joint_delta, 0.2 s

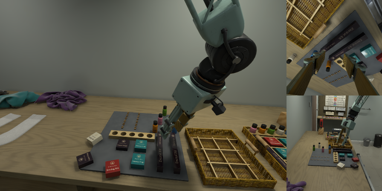R joints 65 42 98 31 51 53, 480 -643 109, 32 26 -91, -64 77 -1, 66. Torso joints 59. Base. Camera 7 -571 442, 92 9 -39, 10 -99 2

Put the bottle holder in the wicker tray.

R505479596654448460500 B500500500
